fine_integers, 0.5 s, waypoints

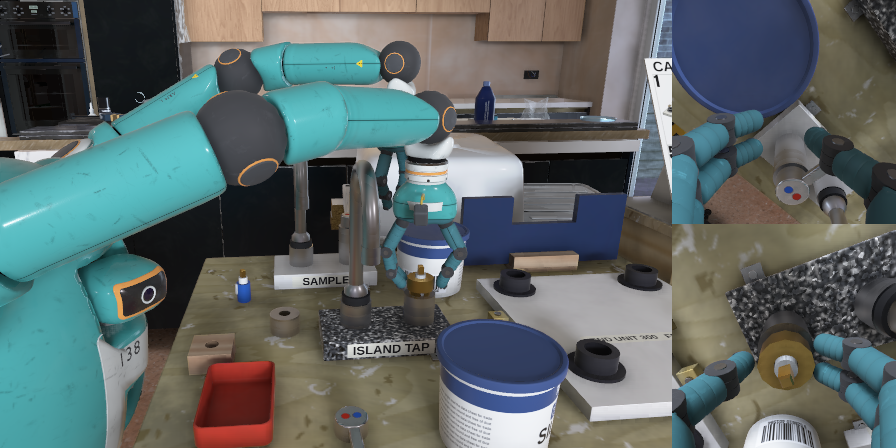R 562 10 1087, 0 0 -100, -96 29 0, 42, tips 0 -30 145, 12 29 146, -12 29 146. L 564 210 1157, 0 0 -100, -72 -69 0, 29, tips 0 23 146, 12 -23 147, -12 -23 147. Base. Camera 357 -698 1395, 10 95 -30, 99 -11 0
56224,1032,108708,18734,-25186,64,4214,0,-3011,14549,1152,2918,14639,-1151,2908,14643,56401,21019,115746,28870,-12279,5,2927,0,2346,14586,1151,-2286,14668,-1152,-2296,14675,0,0,0

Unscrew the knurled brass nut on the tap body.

56157,952,108769,7879,-30414,85,3219,0,-2511,14549,1152,2419,14639,-1151,2408,14644,56383,21089,115813,28963,-12078,63,2981,0,2377,14594,1151,-2315,14690,-1152,-2325,14697,-70,-6,1
